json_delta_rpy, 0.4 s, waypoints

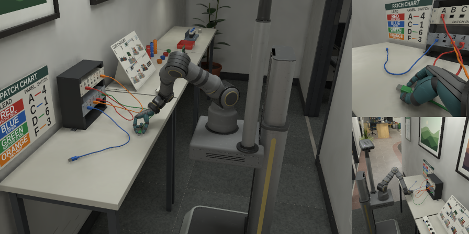R 430 55 11, -9 65 -76, 99 14 0, 10, tips 14 24 104, 13 55 105, 6 36 62. Base. Camera -32 1437 797, 19 -88 -44, -98 -22 2

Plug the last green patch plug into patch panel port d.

{"arm": {"position": {"x": 0.1, "y": 0.0, "z": -0.4}, "grip": 0.00, "thumb": {"thumb_x": -0.9, "thumb_y": 6.9, "thumb_z": 0.2}, "index": {"index_x": 0.0, "index_y": -7.4, "index_z": 0.1}, "middle": {"middle_x": 0.0, "middle_y": 0.1, "middle_z": 0.2}}}
